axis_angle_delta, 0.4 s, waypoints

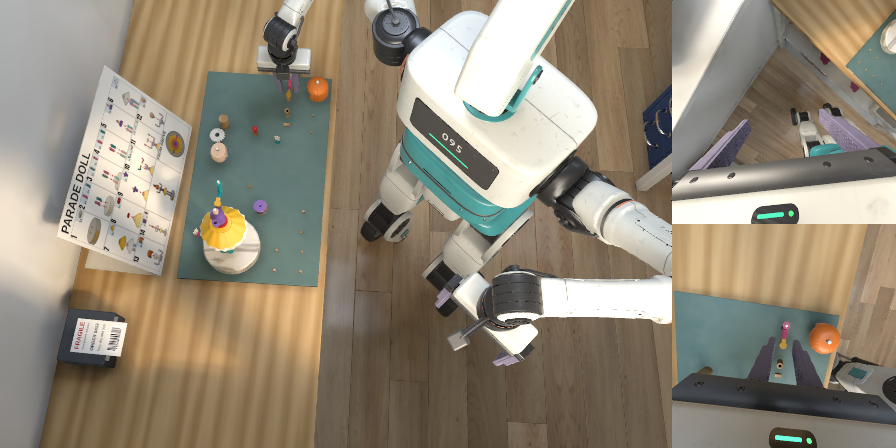R 134 -501 66, -8 -7 -99, -68 73 1, 31. L 357 258 403, 0 0 -100, 0 -100 0, 128. Base. Camera 663 206 1436, -24 -23 -94, -73 69 2

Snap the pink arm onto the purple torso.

right position: 0.0 0.0 -1.9; gripper: 0.0
left position: 0.0 0.0 0.0
base: 0.0 0.0 0.0
